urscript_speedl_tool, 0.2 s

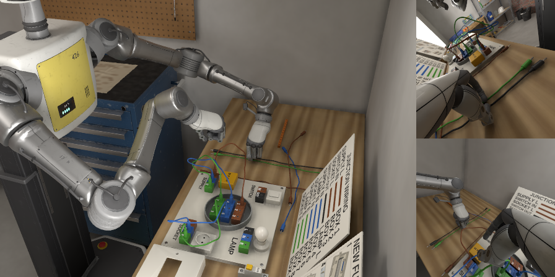R -11 756 1130, -1 93 36, 100 0 3, 14, tips 15 29 134, 16 72 136, 7 47 80, -11 43 71. L 146 974 1307, 0 100 0, 38 0 93, 0, tips 18 -40 121, 19 -63 122, 7 -47 75, -11 -44 69. Base. Camera 966, -2 56 83, 100 3 0

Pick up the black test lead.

speedl(in_tool([0.000, 0.000, 0.000, 0.00, 0.00, 0.00]), a=5) # right
rq_move(220) # right
set_thumb([0.000, 0.000, 0.000]) # right
set_index([0.000, 0.000, 0.000]) # right
set_middle([0.000, 0.000, 0.000]) # right
set_ring([0.000, 0.000, 0.000]) # right
speedl(in_tool([-0.004, -0.001, -0.003, 0.00, 0.00, 0.00]), a=5) # left
rq_move(234) # left
set_thumb([-0.001, 0.009, 0.001]) # left
set_index([-0.001, -0.007, 0.006]) # left
set_middle([0.000, 0.002, 0.007]) # left
set_ring([0.000, 0.001, 0.005]) # left
set_base([0.000, 0.000, 0.00])
